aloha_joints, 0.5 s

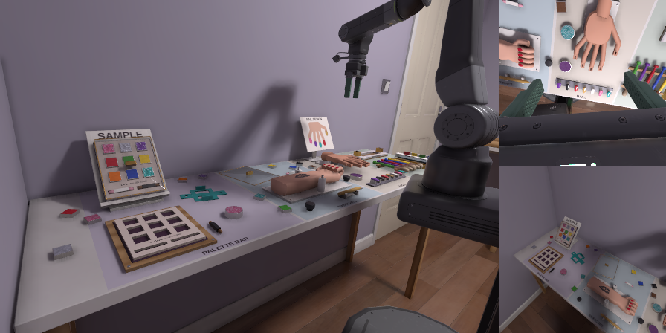R joints 23 20 82 0 77 -23, 444 -232 326, 0 0 -100, 0 -100 0, 110. Torso joints 476. Base. Camera 106 934 318, 56 -78 -27, -80 -59 5
[0.397, 0.356, 1.436, 0.000, 1.350, -0.397, 1.00, 0.476, 0.000, 0.000, 0.000]

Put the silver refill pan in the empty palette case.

[0.345, 0.342, 1.487, 0.001, 1.314, -0.336, 1.00, 0.476, 0.000, 0.000, 0.000]
